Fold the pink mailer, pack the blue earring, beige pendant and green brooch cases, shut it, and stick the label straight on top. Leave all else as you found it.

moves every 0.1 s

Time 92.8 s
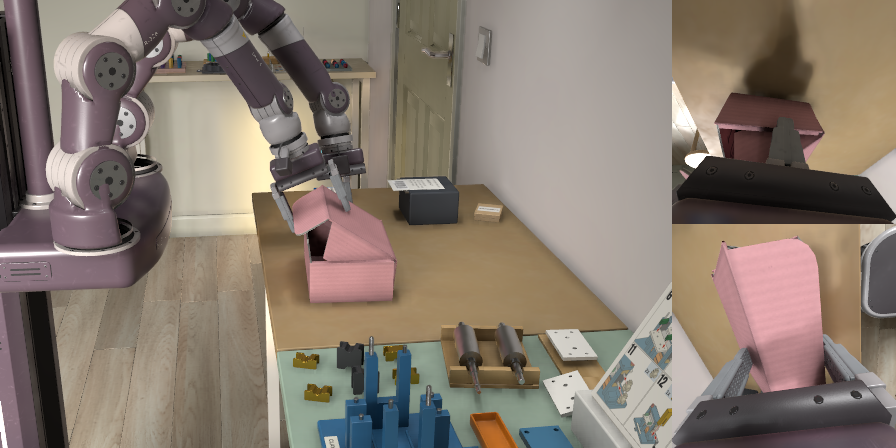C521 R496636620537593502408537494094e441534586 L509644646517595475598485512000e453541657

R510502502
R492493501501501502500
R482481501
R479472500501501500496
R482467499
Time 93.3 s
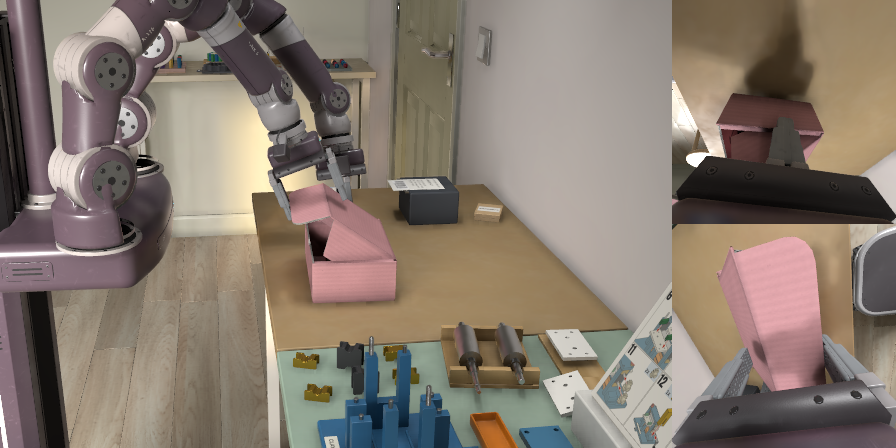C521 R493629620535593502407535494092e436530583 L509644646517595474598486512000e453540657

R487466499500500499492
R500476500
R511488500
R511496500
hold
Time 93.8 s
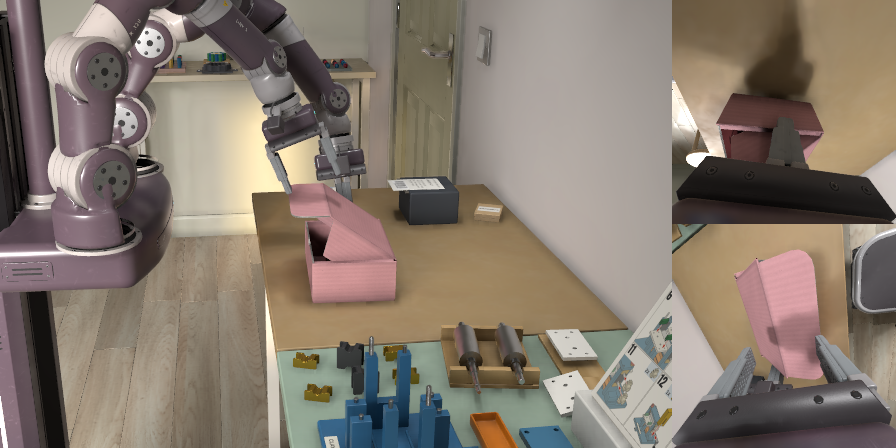C521 R493618620536593502407536494084e432526579 L509644646516595474598486512000e453540657

hold
R501500500
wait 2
R502501500
hold
R502501500
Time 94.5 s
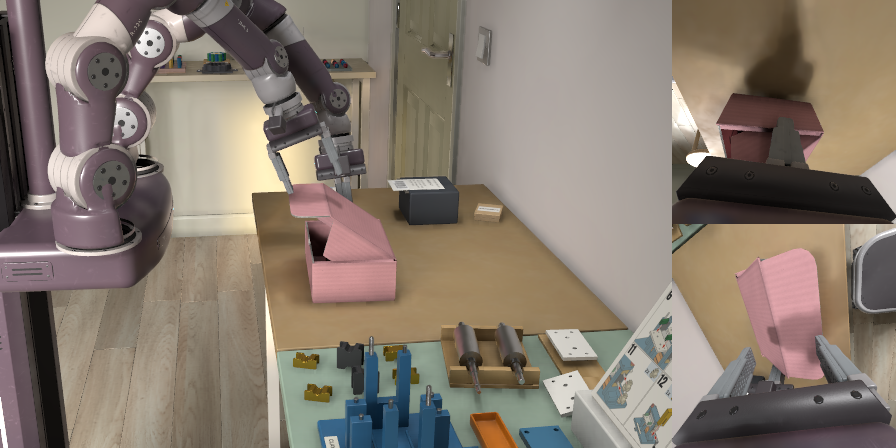C521 R493618620536593502407536494084e432526579 L509644646517595474598486512000e453540657

hold
hold
hold
R503506498500499502497
R506512497500497504497
R505516498500497504500
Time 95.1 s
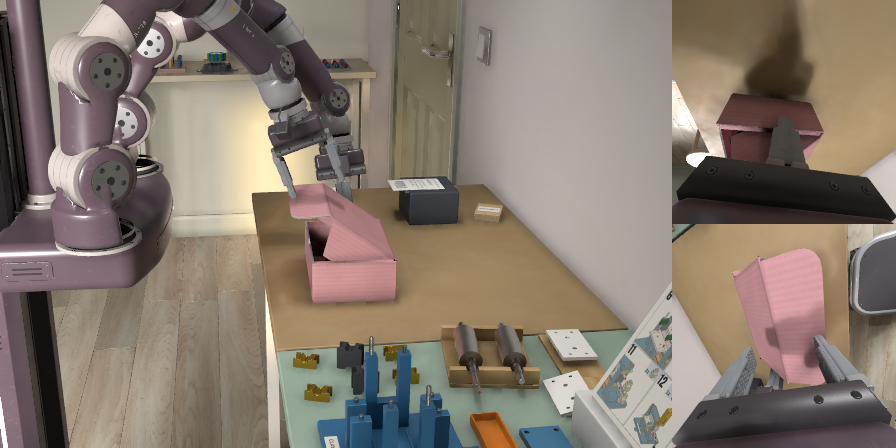C521 R495621620533594503406533491081e434527580 L509644646517595474598486512000e453540657

R503519499499499503500
R505520499499500502500
R508520500500500502500
R512518500500500503500
R515517501500500504500
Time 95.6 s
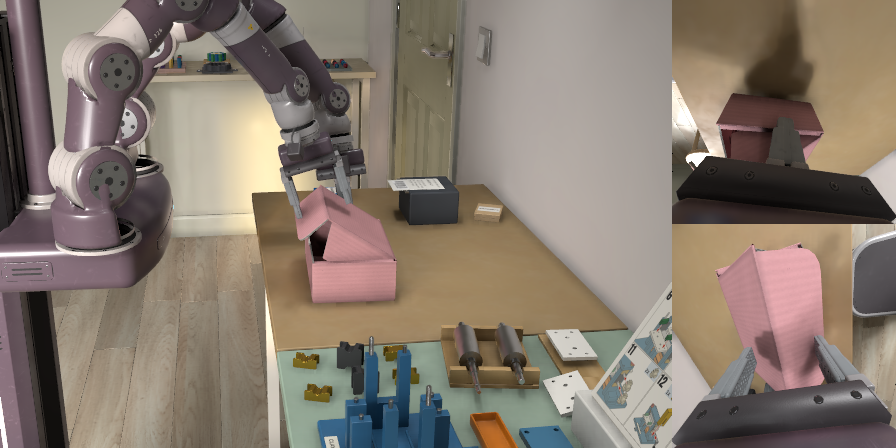C521 R498632620527596502404527491082e441532584 L509644646517595474598486512000e453540657

R518515501499500504500
R518512501499500503500
R512507500
R506503500
hold
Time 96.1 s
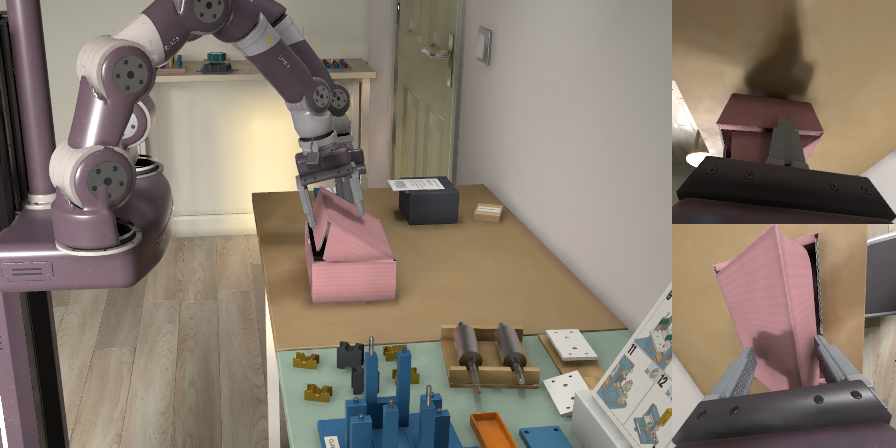C521 R503636620522597502403522491082e448536587 L509644646517595474598486512000e453540657

hold
R497506498501500493482
R492511498501499487484
R491511500501499490500
R492511500501499497512
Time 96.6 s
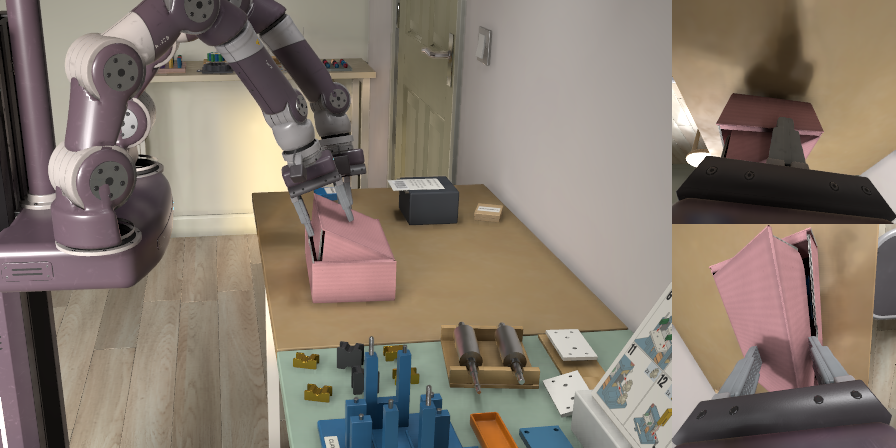C521 R500640620535594503407535491078e444536587 L509644646517595474598486512000e453540657

R492509499499500508500
R491506498498500517510
R490508498498500520500
R491509499498500518504 L497513498
R493511499499500513500 L497504498
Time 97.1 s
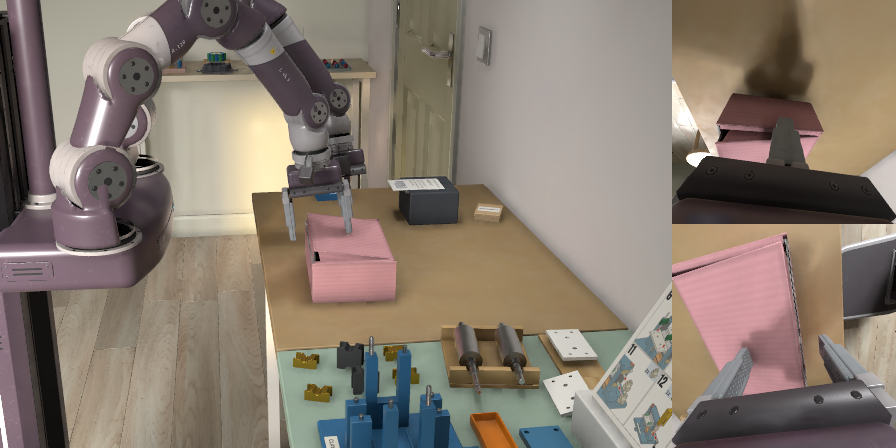C521 R496644619508600501401508490093e451538589 L509644646516595474598487512000e453540657

R496513499499500507500 L497494500502500502511
R497508499499500503500 L496480508505500500500
R497502499 L495468519508500499519
R497496499 L495466528510500499500
R499488497500500502476 L496472530511500499500
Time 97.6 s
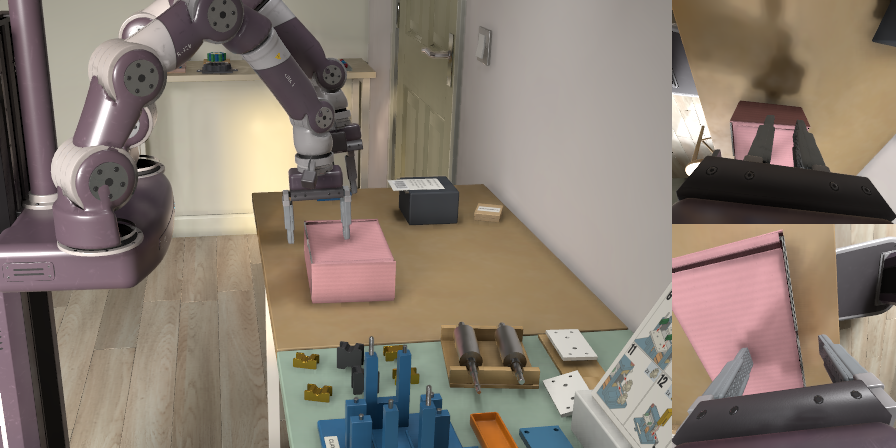C521 R495644619504600500401504490092e452540590 L507632655517598486598485510028e445534657

R508480488 L497483520508500499500
R516478477500500501460 L498493507
R522485467500500501466
R526493461499500502460
R527497460499500502465
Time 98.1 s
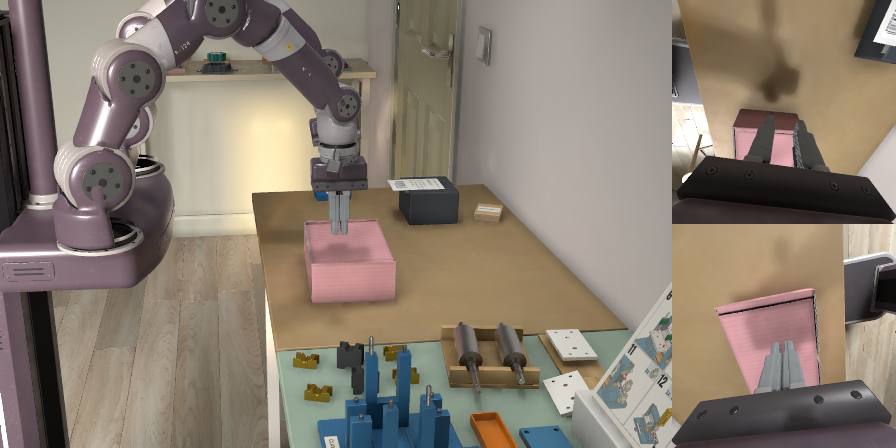C521 R506637604501600500400501490000e455537581 L507629658517598491598484510028e443531657

R525498462
R515498476
R505499491499500500500
hold
hold
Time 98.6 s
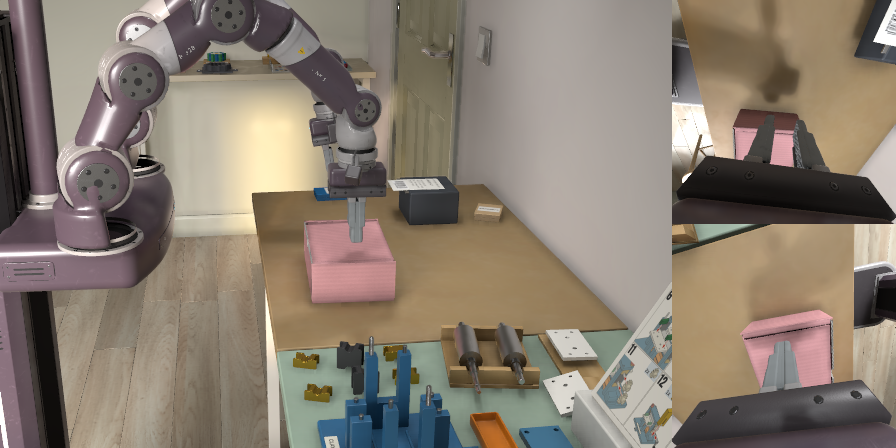C521 R511636596500600500400500490000e459538577 L507629658517598491598484510028e442531657

hold
hold
R498499500
R497499500 L497500500
hold
hold
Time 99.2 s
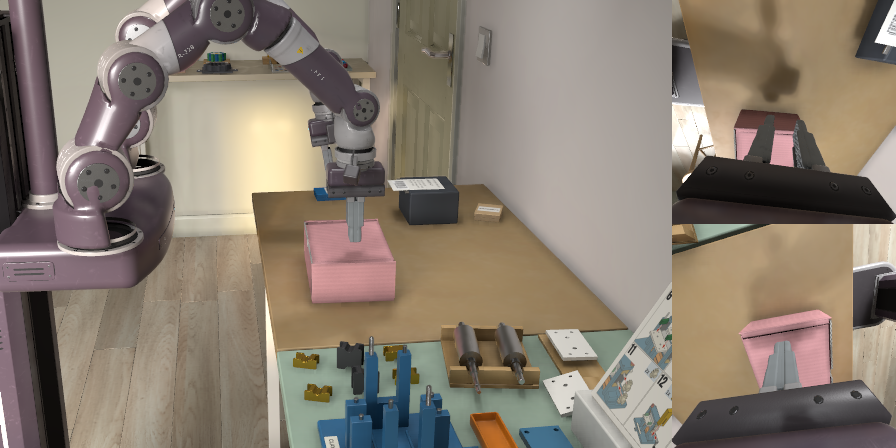C521 R511636596500600499400500490000e459538577 L506629658517598491598484510028e442531657

hold
L500499500
L504502506501499498500
L511507516504497494500
L518512528507496490500
Re501500500 L524515539509495485500e506515509
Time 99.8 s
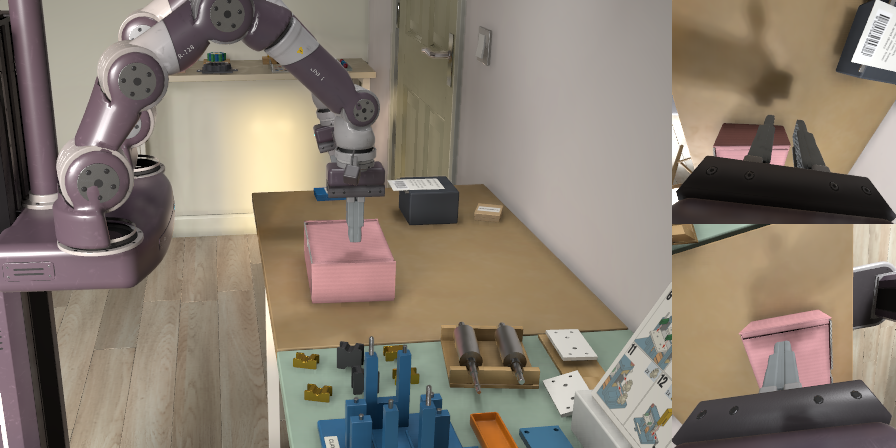C521 R511636596500600500400500490000e459538577 L513633668528596499595473512028e444533659

Re501499500 L528517546511494481500e504520512
Re501499500 L529515551512494477500e504523513
L528512551511496474500
L524509546510498472500
L517505540509500471500
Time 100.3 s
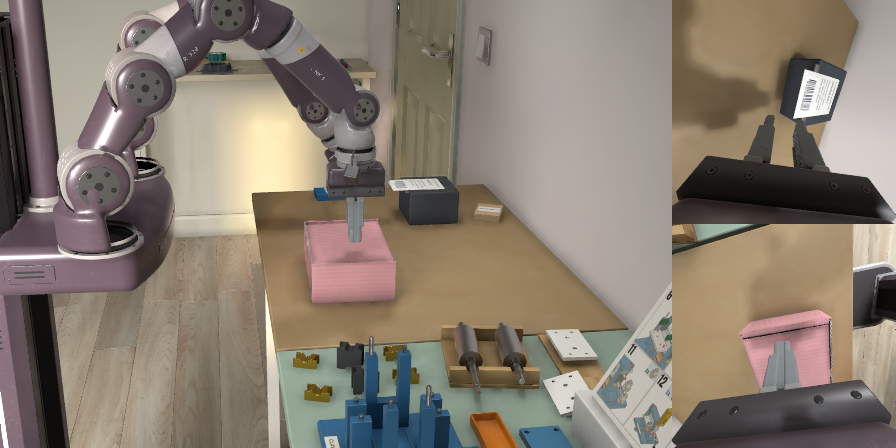C521 R511636596500600499400500490000e459538577 L528641693566573519573432510028e448544667

L509501532506501471500
R499499499 L502498520504502472500
L497496509502504474500
L492495502500505477500
L489495498499505481500
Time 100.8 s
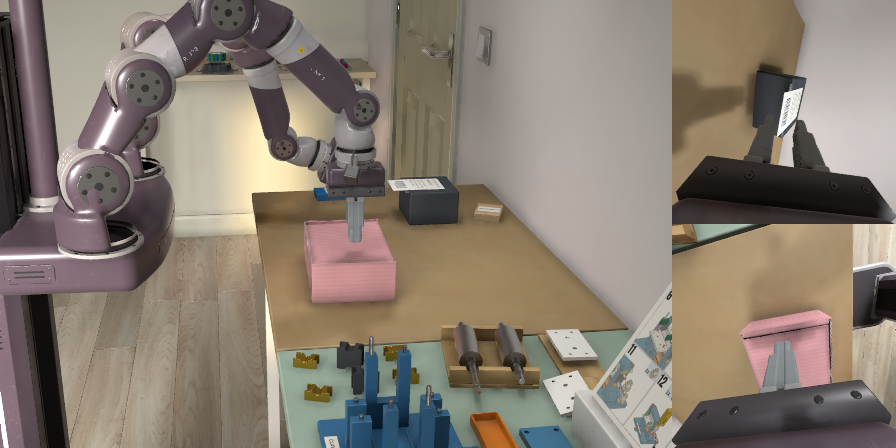C521 R511636596500600499400500490000e459538577 L527640701592535516535406503028e449556678

L489495496499504486500
L492496495499503490500
L496497497
hold
hold
L499499499
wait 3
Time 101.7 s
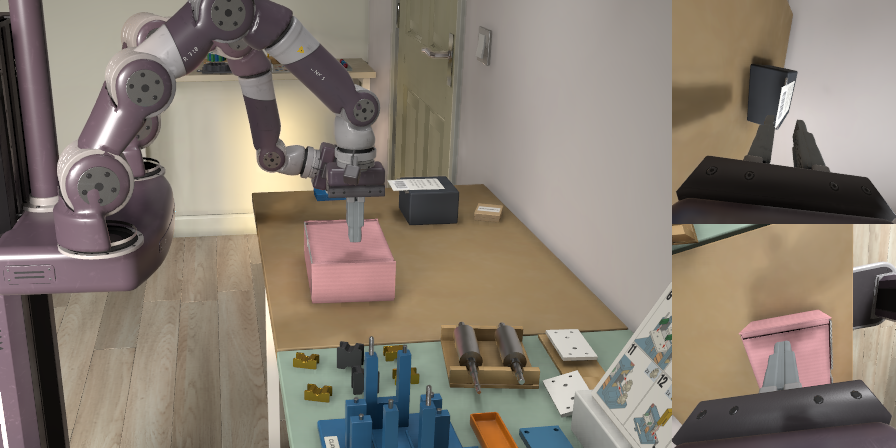C521 R511636596500600499400500490000e459538577 L525639700596525512524403503028e449561681

hold
hold
L510507502501500494500
L521514505501499488500
L526512505501499490500
L524506503501500494500
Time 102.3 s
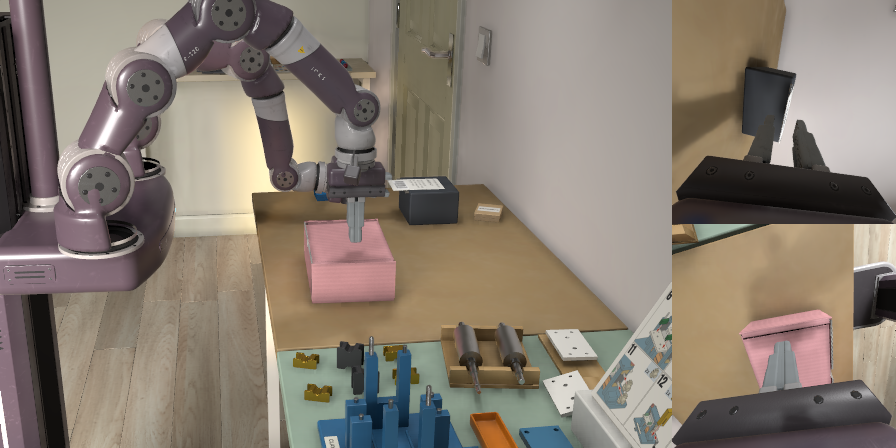C521 R511636596500600499400500490000e459538577 L534644702598512513512401502028e455572682

L513500501501500496500
L503499499
hold
L499499499500500500484
hold
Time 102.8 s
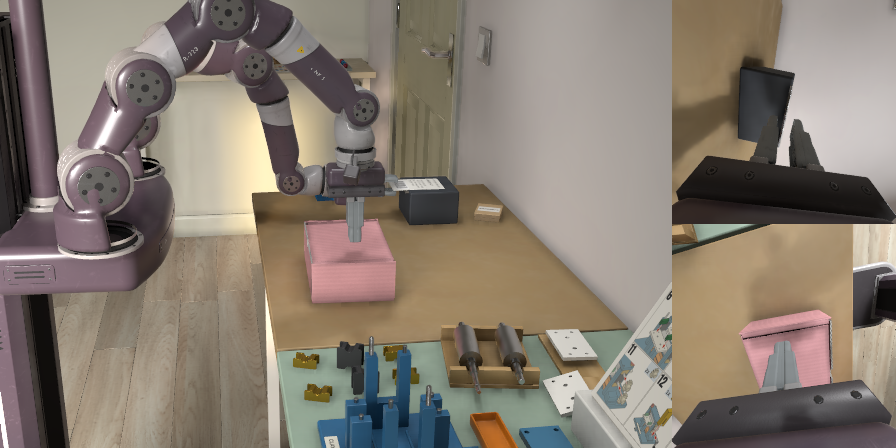C521 R511636596500600499400500490000e459538577 L536644702599510513510400501012e457575682

hold
hold
L500499500500500500488
hold
hold
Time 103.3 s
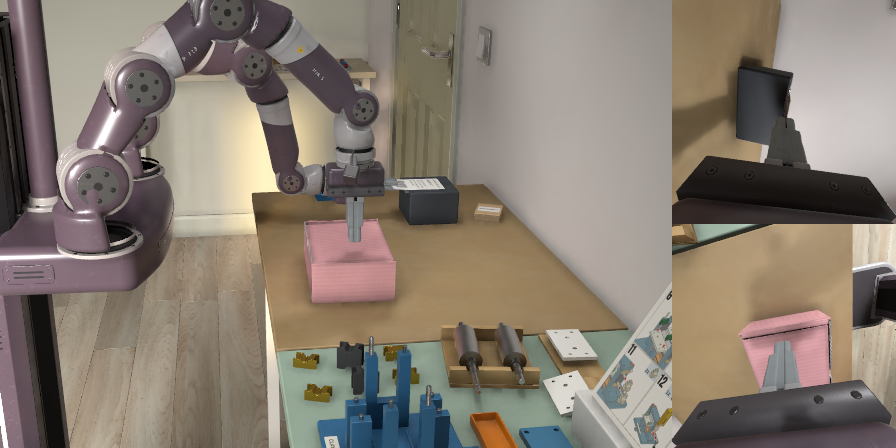C521 R511636596500600499400500490000e459538577 L536643702599509513509400501000e457575682

hold
L500497500500500503500
L501492500499500505500
L501485500499500505500
L499479498500501504500
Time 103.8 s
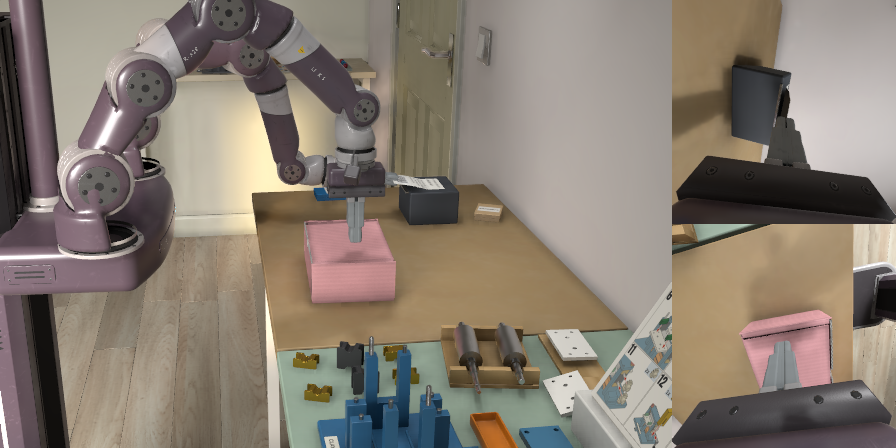C521 R511636596500600499400500490000e459538577 L537639702598515513515401502000e455570681

L489470490500505501500
L481464481500511498500
L480475470500519497500
L483490460500525498500
L485498457500528499500
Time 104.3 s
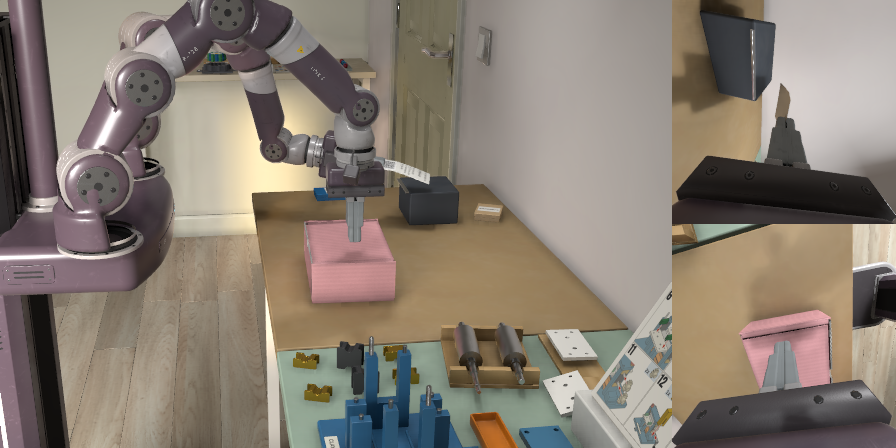C521 R511636596500600499400500490000e459538577 L528628687597514483514401497000e447559682

L484499457499529499500
L483499457499529499500
L483499456500529499500
L483499456500529500500
L483499457500529500500
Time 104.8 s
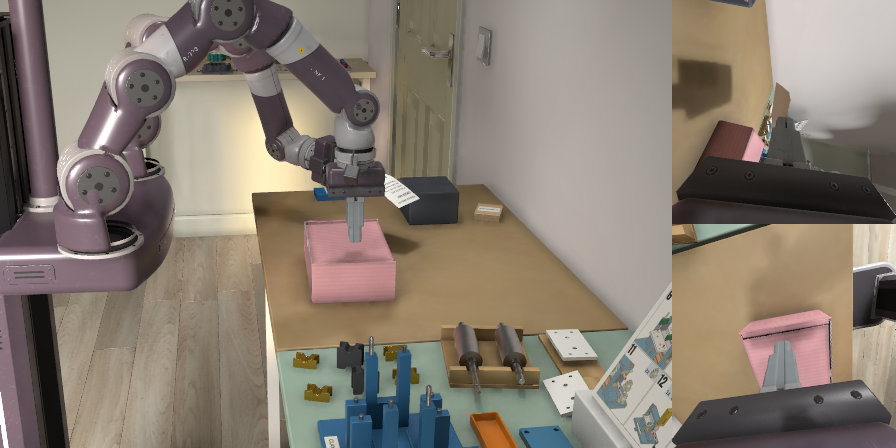C521 R511636596500600499400500490000e459538577 L520629664576514436510401491000e449560684

L483499457500529499500
L483500456500529499500
L483500457500529500500
L483500457500529500500
L483502457501528500500
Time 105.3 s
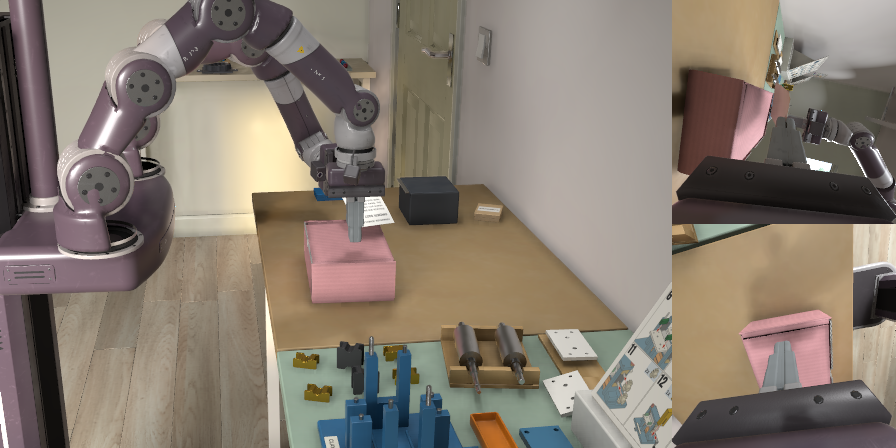C521 R511636596500600499400500490000e459538577 L512629641533514407503401486000e457564680

L484505459502526500500
L489514468506519501500
L495522480510510502500
L498522489510504501500
L498517495509501501500
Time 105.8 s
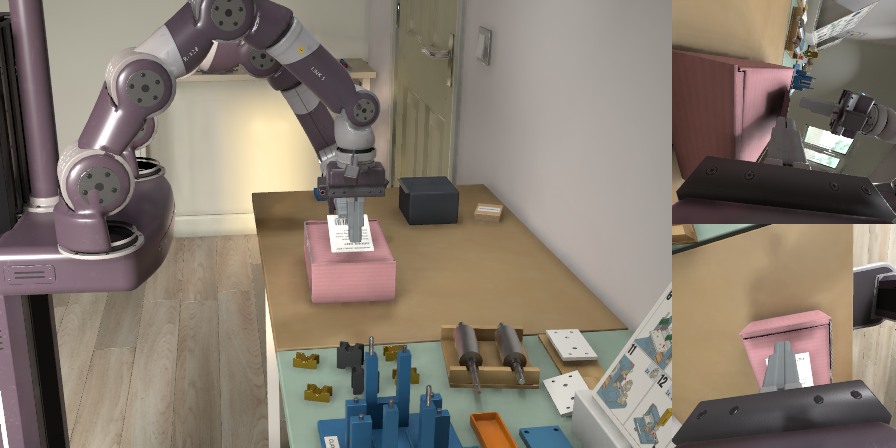C521 R511636596500600499400500490000e459537577 L508639628509528404501404472000e463568672

L499509498
hold
hold
hold
R496507517
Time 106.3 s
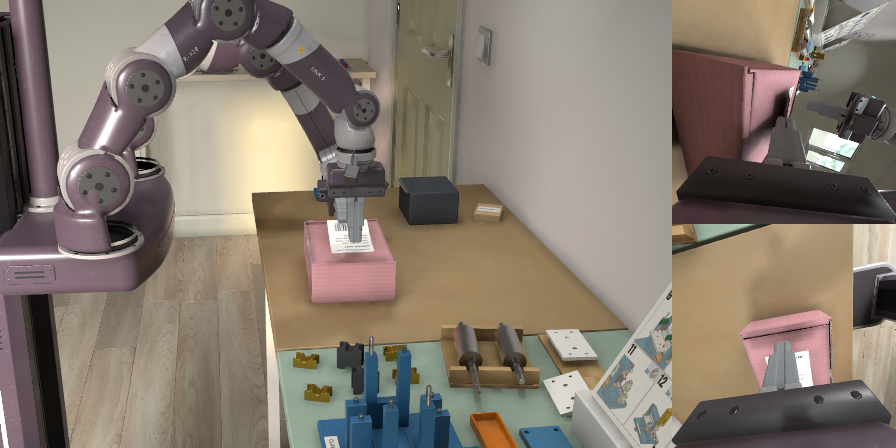C521 R511637597500600499400500490000e459538577 L508640628510531405502405469000e463568672

R493515533
R494517529
R497515516
R498513506
R498510501
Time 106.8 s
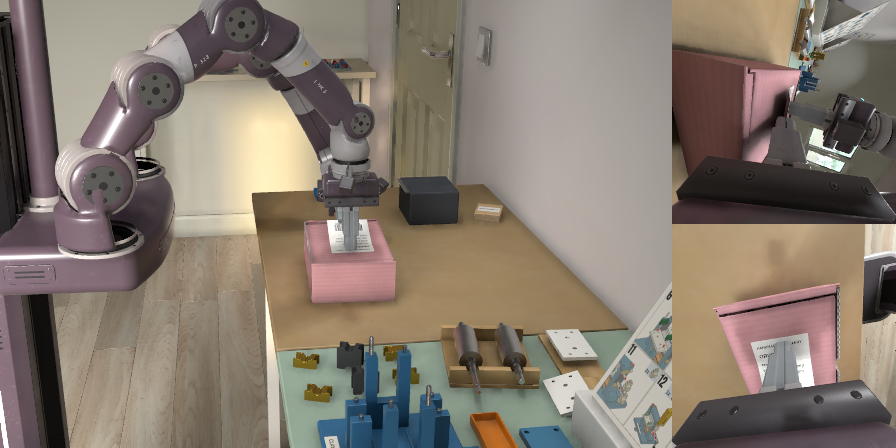C521 R509645607500600499400500490000e462543584 L508640628510531405502405469000e463568672

R498505499
hold
hold
hold
L499500499500500500510
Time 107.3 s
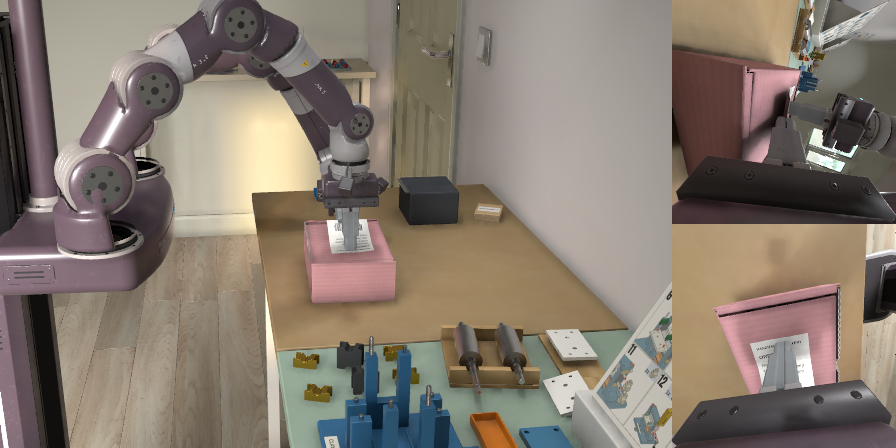C521 R509645607501600500400501490000e462543584 L508640628510531405501405469001e463568672

L499500499500500500509
hold
hold
L499498501
L499494512
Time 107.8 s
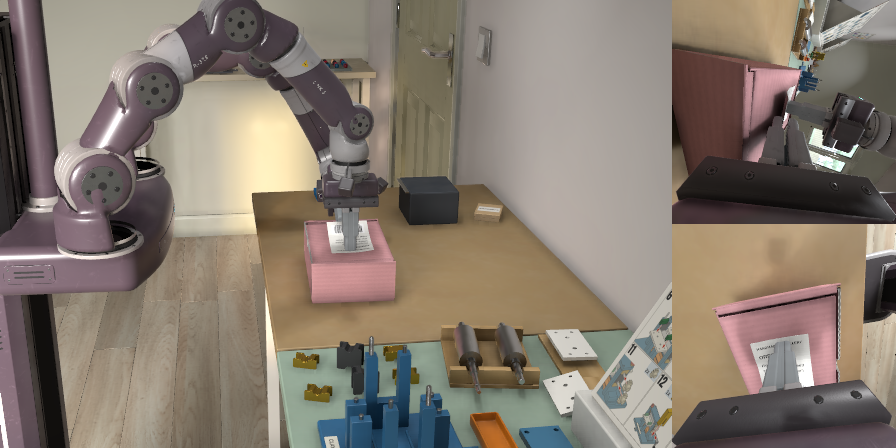C521 R509645607501600500400501490000e462543584 L508640629510531405502405470008e463568672

R499503499 L498490523500499500517
R499498499 L497487532500492500500
R498493502 L496485536500485500523
R497490513 L495483537501482500500
R496493523 L495483538501482500517
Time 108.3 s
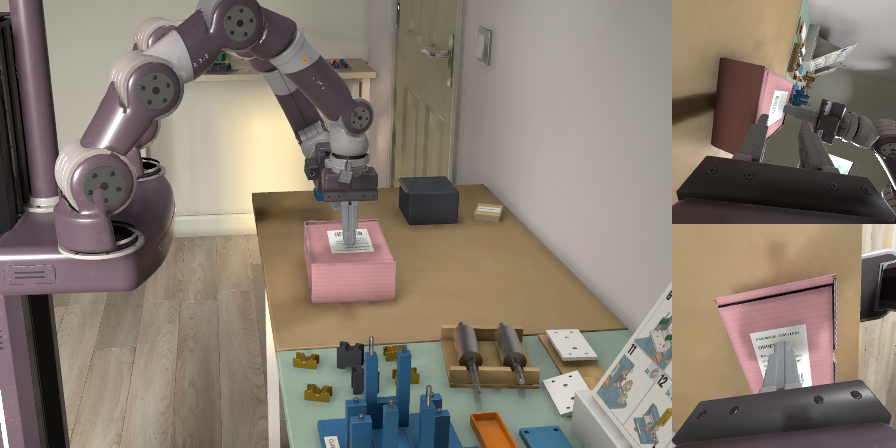C521 R508642611500600499400500490000e461542585 L506632648531531410508405470057e455560680

R497498523 L496484538500482500500
R498503518 L497485535500483500500
R499508509501500500500 L498490521500490500500
R499510502 L499496506
R500507499
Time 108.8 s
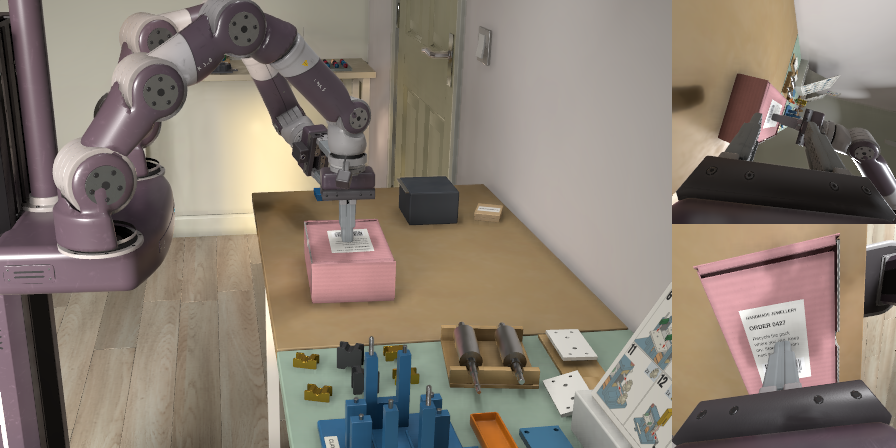C521 R508645618500600500400500490000e461545590 L505628660547531417514405473060e446554685

R499503498 L500500499500500500500
R499498498
R499493500
R498491511
R497492522
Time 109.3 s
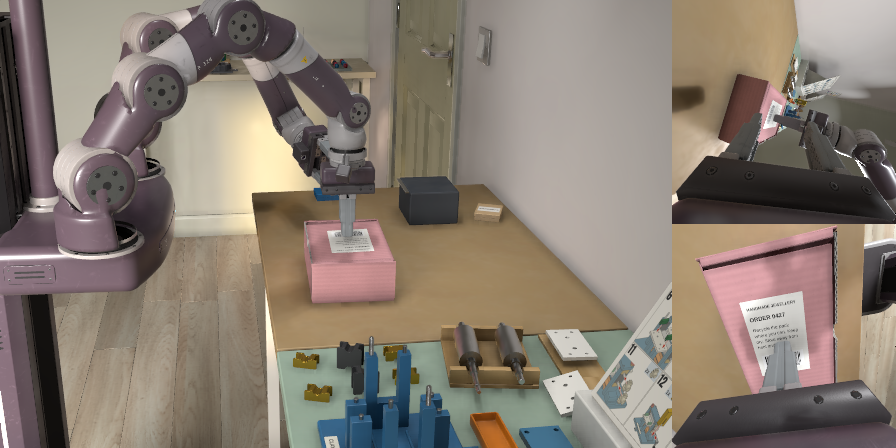C521 R508642621500600500400500490000e461545590 L505628660547531417514405473060e446554685

R496498522
R497503516
R499508508
R499510501
R499506499
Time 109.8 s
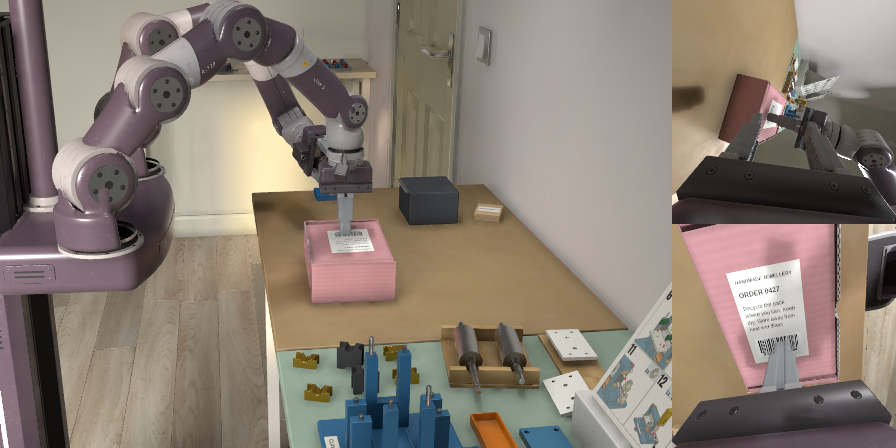C521 R507645627500600500400500490000e461548595 L505628660547531417514405473060e446554685

R499504499
hold
L500499499
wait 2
R499496499
R498487495500500500510
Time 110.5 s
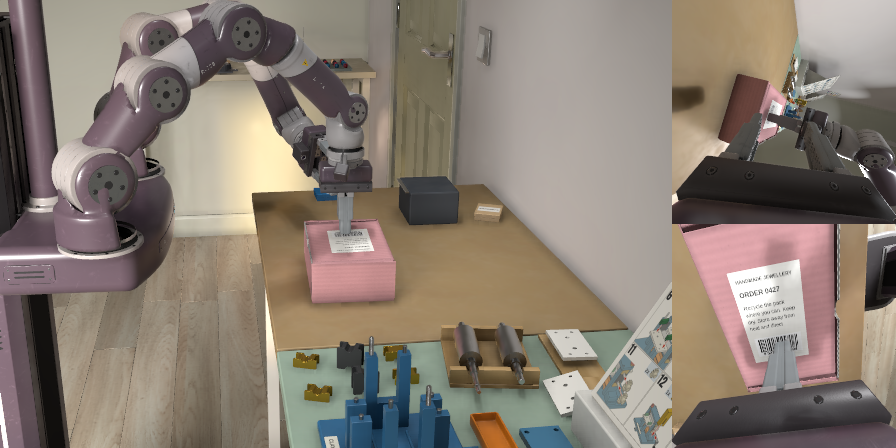C521 R507644627500600500400500490003e461548595 L505628660547531417514405473060e446554685

R496471479501500499509
R493462459501500499515
R489472443
R485487434499500501523
R483494431
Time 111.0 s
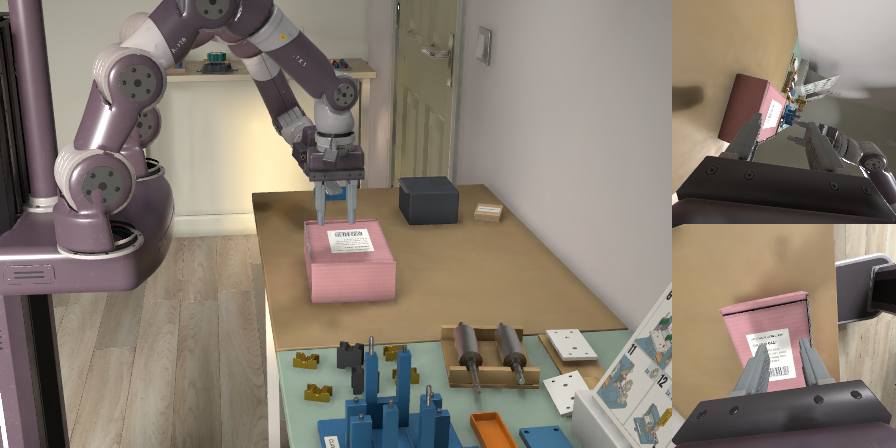C521 R502632601501600501400501490042e452534580 L505628660547531417514405473060e446554685

R483496430498500501518
R482495430
R483495435
R489497459
R495499485
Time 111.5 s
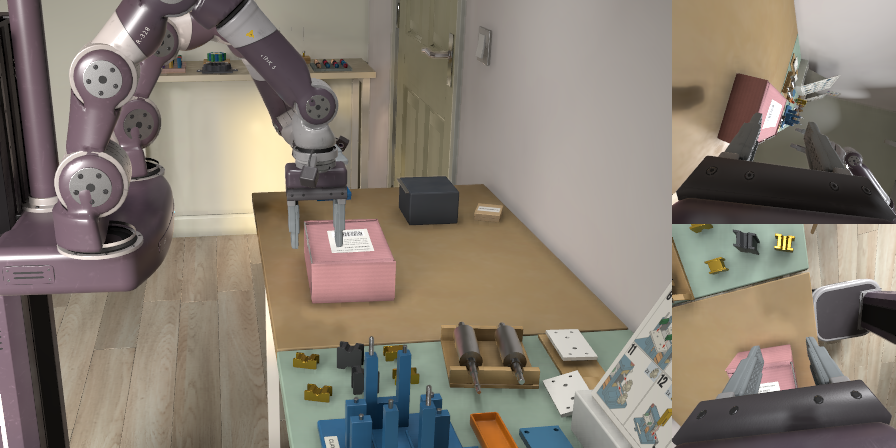C521 R495630572501600500400501490060e444527564 L505628660547531417514405473060e446554685

hold
hold
hold
hold
hold
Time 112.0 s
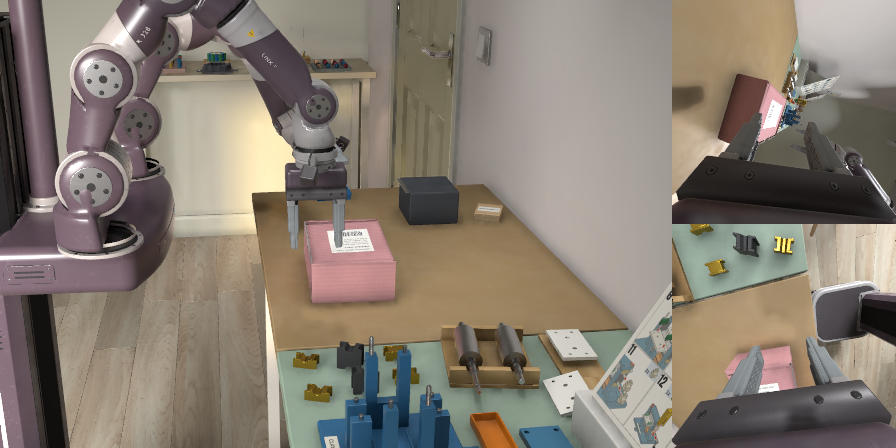C521 R494630572500600499400500490060e443527564 L505628660547531417514405473060e446554685

hold
hold
hold
hold
hold
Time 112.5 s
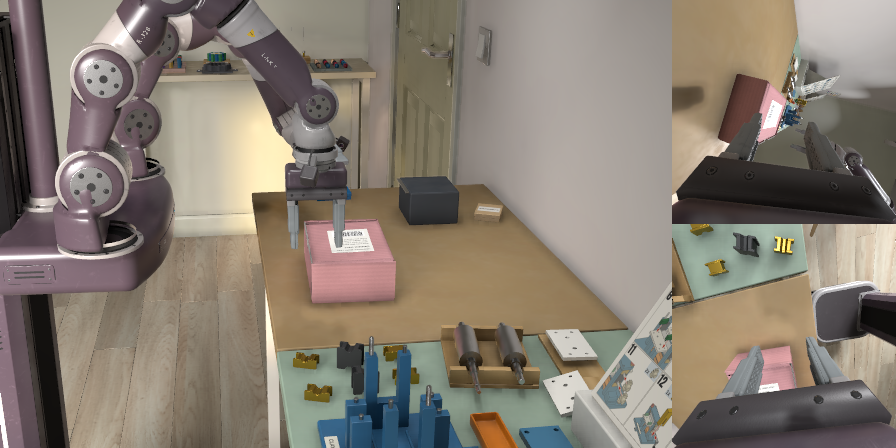C521 R495630572500600499400500490060e444527564 L505628660547531417514405473060e446554685

done
